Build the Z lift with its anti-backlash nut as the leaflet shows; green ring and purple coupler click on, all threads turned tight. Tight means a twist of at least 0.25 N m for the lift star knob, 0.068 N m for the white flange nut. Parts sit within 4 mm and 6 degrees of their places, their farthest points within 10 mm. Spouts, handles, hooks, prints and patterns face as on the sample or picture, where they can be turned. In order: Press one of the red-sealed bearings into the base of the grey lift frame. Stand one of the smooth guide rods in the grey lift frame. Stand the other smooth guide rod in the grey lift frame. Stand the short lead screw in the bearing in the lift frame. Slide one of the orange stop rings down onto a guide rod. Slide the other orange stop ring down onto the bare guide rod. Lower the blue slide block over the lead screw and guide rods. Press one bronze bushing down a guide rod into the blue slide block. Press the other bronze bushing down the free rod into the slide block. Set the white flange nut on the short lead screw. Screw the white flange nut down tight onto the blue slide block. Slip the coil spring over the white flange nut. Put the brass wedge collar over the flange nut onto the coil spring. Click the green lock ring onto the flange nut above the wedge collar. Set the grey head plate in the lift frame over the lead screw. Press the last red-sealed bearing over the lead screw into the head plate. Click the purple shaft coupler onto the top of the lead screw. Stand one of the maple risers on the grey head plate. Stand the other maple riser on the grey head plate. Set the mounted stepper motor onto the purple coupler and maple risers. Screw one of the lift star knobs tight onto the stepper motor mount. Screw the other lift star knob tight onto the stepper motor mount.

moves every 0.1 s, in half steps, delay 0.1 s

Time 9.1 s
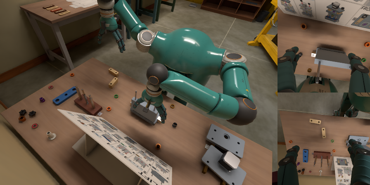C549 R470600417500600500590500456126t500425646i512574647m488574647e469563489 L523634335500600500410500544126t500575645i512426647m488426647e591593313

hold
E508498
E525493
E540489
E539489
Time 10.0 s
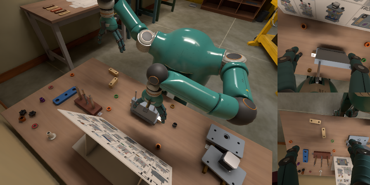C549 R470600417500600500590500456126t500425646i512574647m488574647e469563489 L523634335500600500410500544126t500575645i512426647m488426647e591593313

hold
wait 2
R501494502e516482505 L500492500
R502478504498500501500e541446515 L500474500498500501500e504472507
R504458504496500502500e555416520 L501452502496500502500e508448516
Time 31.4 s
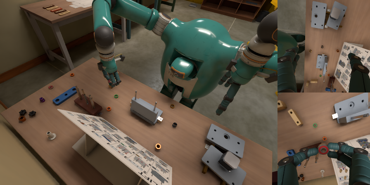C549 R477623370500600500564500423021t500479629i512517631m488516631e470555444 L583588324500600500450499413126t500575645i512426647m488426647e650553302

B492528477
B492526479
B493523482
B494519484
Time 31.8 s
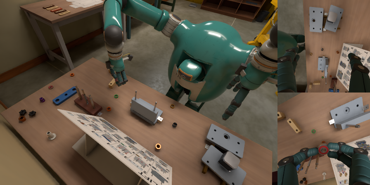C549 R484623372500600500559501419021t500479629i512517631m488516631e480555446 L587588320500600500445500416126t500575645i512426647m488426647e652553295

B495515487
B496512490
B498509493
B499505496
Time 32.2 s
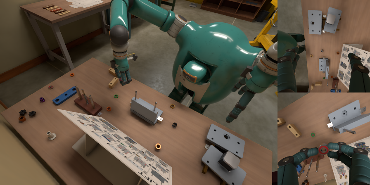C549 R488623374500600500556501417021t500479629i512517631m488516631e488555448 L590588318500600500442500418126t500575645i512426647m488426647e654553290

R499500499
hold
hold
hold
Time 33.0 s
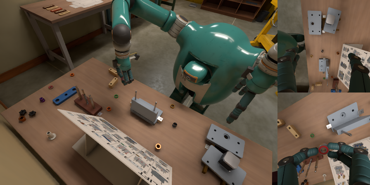C549 R491621373500600500557500418021t500479629i512517631m488516631e489554448 L590588318500600500442500418126t500575645i512426647m488426647e654553289

R582466477500484500500
R592482475500484500500
R593504474500482500500
R582538477501482499500
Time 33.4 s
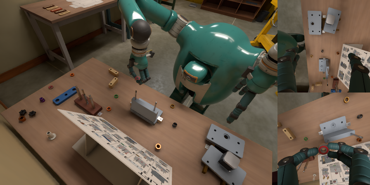C549 R512617367499600500568501427021t500479629i512517631m488516631e492549439 L590588318500600500442500418126t500575645i512426647m488426647e654553289

R566566481500482500500
R547586486500484500500e498528455
R533596490499484499500e496534459
R521600495499484499500
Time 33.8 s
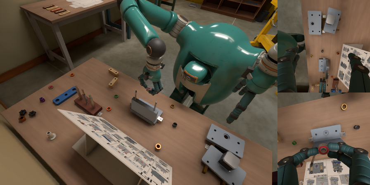C549 R524634363500600500577500436021t500479629i512517631m488516631e492555428 L590588317500600500442500419126t500575645i512426647m488426647e654553289

R513600498500482500500
R507598498500482500500
R501596499500484500500
R499580501500488500500
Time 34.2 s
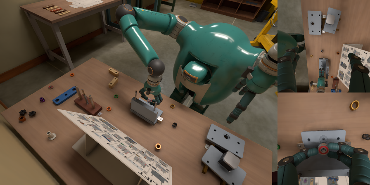C549 R526654363500600501584500446021t500479629i512517631m488516631e491564423 L590588318500600500442499419126t500575645i512426647m488426647e654553289

R499558501499492499500
R500528500499496499500
R500508500
hold
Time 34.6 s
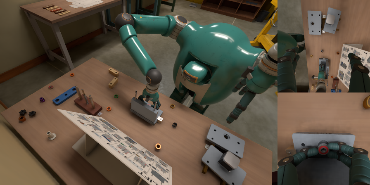C549 R526664363500600500587500451021t500479629i512517631m488516631e490572420 L590588318500600500442499418126t500575645i512426647m488426647e654553289

hold
R500508500
R500516500
R500514500
hold
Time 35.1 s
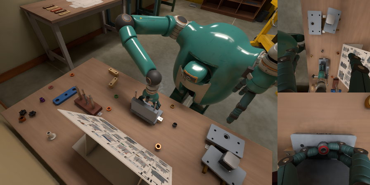C549 R526666363500600500587500451021t500479629i512517631m488516631e490574420 L590588318500600500442500418126t500575645i512426647m488426647e654553289

hold
hold
hold
R500504500
R500508500
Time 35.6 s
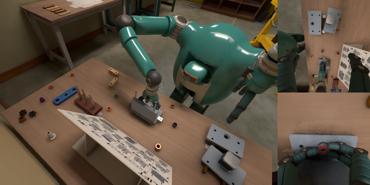C549 R526667363500600500587500451021t500479629i512517631m488516631e490574420 L590588318500600500442500418126t500575645i512426647m488426647e654553289

R500508500
R500508500
R500510500
R500500500
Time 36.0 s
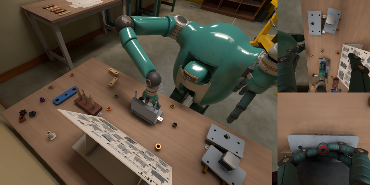C549 R526668363500600500587499451021t500478629i512517630m488516630e490575419 L590588318500600500442499418126t500575645i512426647m488426647e654553289

hold
hold
hold
hold
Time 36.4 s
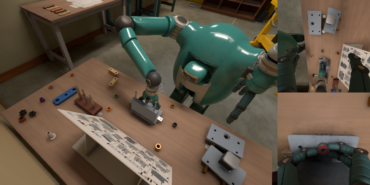C549 R526668363501600500587500451021t500478629i512517631m488516630e490575419 L590588318500600500442500419126t500575645i512426647m488426647e654554289

hold
Rt500502500i500498499m500498499
R499500501t500499500i500499500m500499500
Rt500498500i500502500m500502500
R500500500t500497500i500503500m500503500
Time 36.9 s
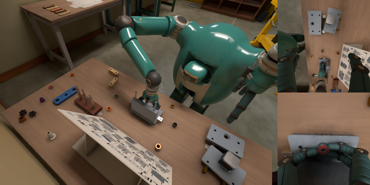C549 R526668363500600500587500451022t500477630i512517631m488516631e490574420 L590588318500600500442500419126t500575645i512426647m488426647e654553289

Rt500497500i500504500m500504500
hold
hold
Rt500501500
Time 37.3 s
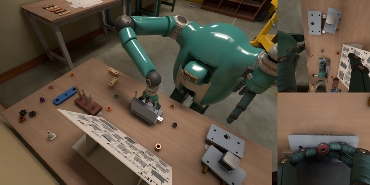C549 R526668363500600500587500451028t500475629i512521631m488520631e490574420 L590588318500600500442500418126t500575645i512426647m488426647e654553289

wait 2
R500496500
R500488500
R499482501i500501500m500502500
R496482504
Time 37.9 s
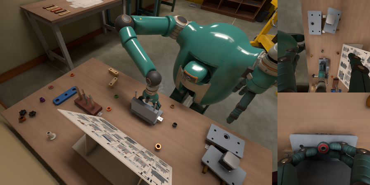C549 R526666363500600500587500451028t500475629i512521631m488520631e490574420 L590588318500600500442500418126t500575645i512426647m488426647e654553289

R496486504t500501500m500502500
hold
hold
Rt500505500i500496500m500496500
Rt500506500i500495500m500495500
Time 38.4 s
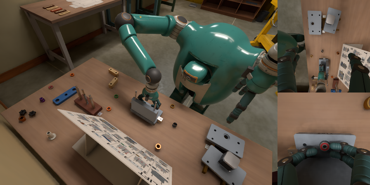C549 R526664364500600500587500451028t500477629i512522631m488522631e489572421 L590588318500600500442500418126t500575645i512426647m488426647e654553289

Ri500495500m500495500
Rt500503500i500495500m500495500
Rt500502500i500495500m500495500
Rt500502500i500495500m500496500
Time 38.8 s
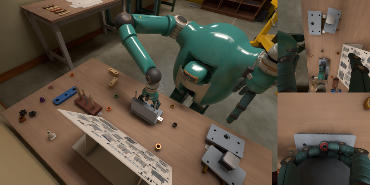C549 R526664364500600500587500451018t500482629i512517631m488517631e489572421 L590588318500600500442500418126t500575645i512426647m488426647e654553289

Rt500503500i500497500m500497500
Rt500499500i500499500m500499500
Rt500503498i500497498m500497498
Rt500502500i500499500m500499500
Rt500503499i500497499m500497499
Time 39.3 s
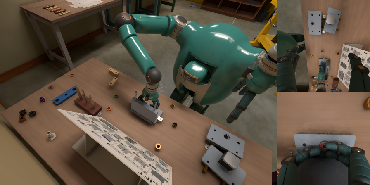C549 R526664364500600500587500451011t500484629i512512630m488512630e489572421 L590588318500600500442500418126t500575645i512426647m488426647e654553289

Rt500506497i500495498m500495498
Rt500501501i500501501m500501501
Ri500503501
hold
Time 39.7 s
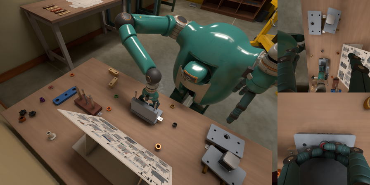C549 R526664364500600500587500451004t500489628i512510630m488510630e489572421 L590588318500600500442500418126t500575645i512426647m488426647e654553289

hold
R500508500t500499500m500501500
R499516499
R499518499
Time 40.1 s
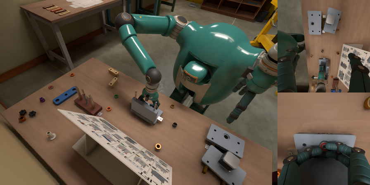C549 R526664364500600500587500451008t500487630i512512631m488512631e489572421 L590588318500600500442499418126t500575645i512426647m488426647e654553289

R500518500
R499520501
R499524501
R497526503501500501500
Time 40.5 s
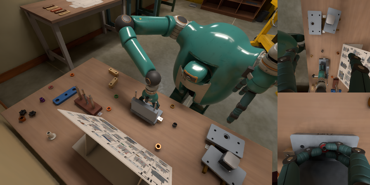C549 R526667364500600500587500451007t500487628i512512629m488511629e489575420 L590588318500600500442499418126t500575645i512426647m488426647e654553289

R496530504t500499502i500501502
R496532507t500501501i500501502m500500501
R496534507t500504500i500498501m500498501
R495536509t500508498i500495500m500494499
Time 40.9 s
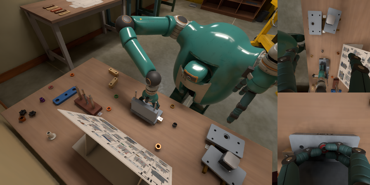C549 R526668364500600499587500451007t500487626i512512627m488511628e489575420 L590589318500600500442500418126t500575645i512426647m488426647e654553289

R493534510t500510497i500493499m500493499
Rt500506499
Rt500502502i500499503m500497503
R489530512t500498503i500501504m500500504
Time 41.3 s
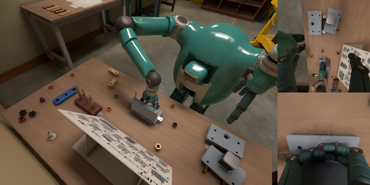C549 R526669363500600499587499451000t500496622i512505623m488506624e489576420 L590589317500600500442500418126t500575645i512426647m488426647e654554289

Rt500496504i500503505m500502505
Rt500494505i500504506m500504506
Rt500493506i500505506
Rm500505506
Rt500493506
R497502500500500500500i500506506m500505506
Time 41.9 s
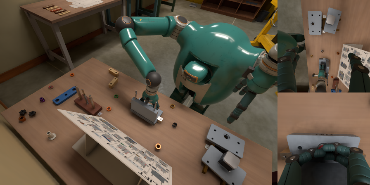C549 R526669363500600499587499451000t500495623i512506624m488506624e489576420 L590589318500600500442500418126t500575645i512426647m488426647e654554289

R496504502503500500500t500492507i500506507
R497508503m500504504
R497504506m500504503
R497498506t500494503i500505503m500505503
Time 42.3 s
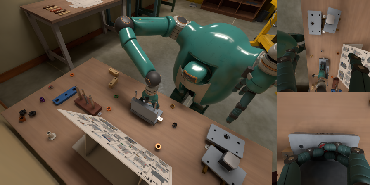C549 R526667363500600499587500451001t500491627i512509628m488509628e489575420 L590588318499600500442499419126t500575645i512426647m488426647e654553289

Rt500494502i500505502m500505502
Ri500504501m500504501
R501502501t500497501i500504501
Rt500498501m500503501
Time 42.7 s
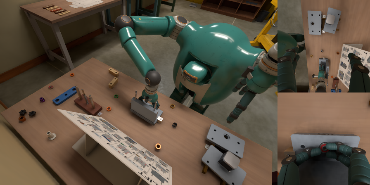C549 R525667364500600500587500451011t500485629i512513630m488514630e489575421 L590588318499600500442499419126t500575645i512426647m488426647e654553289

R500498500500502500500t500498501i500502501
R500480500500504500500i500500501
R500454500500508500500t500500501m500500501
R501432501500516500500t500501500i500499500m500499500
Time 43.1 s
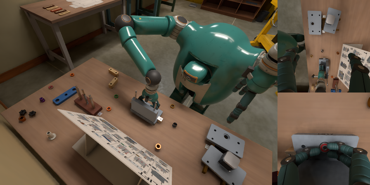C549 R525664364500600500586500449015t500483630i512516631m488516631e489572422 L590588318500600500442499418126t500575645i512426647m488426647e654553289

R503420500500520500500
R501428499501518499500
R501448501501514499500e508466510
R499474501
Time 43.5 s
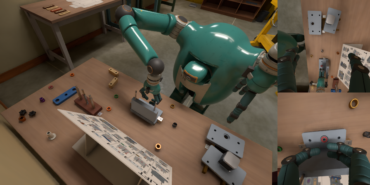C549 R526649364500600499579500439014t500484630i512515631m488515631e490565425 L590588318499600500442499418126t500575645i512426647m488426647e654553289

R500492500
hold
hold
hold
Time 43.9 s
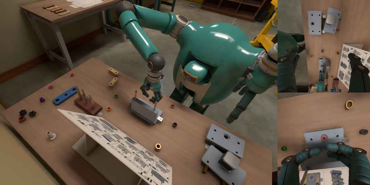C549 R526645364500600500578500437014t500484630i512515631m488515631e490562426 L590588318500600500442499419126t500575645i512426647m488426647e654553289

Rt500493506i500507506m500507506
Rt500476516i500525515m500525515
Rt500456517i500540517m500540517
Rt500454509i500546509m500546509
Rt500468501i500532502
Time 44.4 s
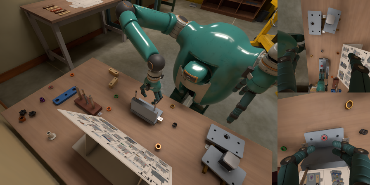C549 R526645364500600500578500437076t500452648i512545648m488545648e490562426 L590588318500600500442499419126t500575645i512426647m488426647e654553289

Rt500481497i500520498m500520498
Ri500510498m500510498
Rt500495499
hold
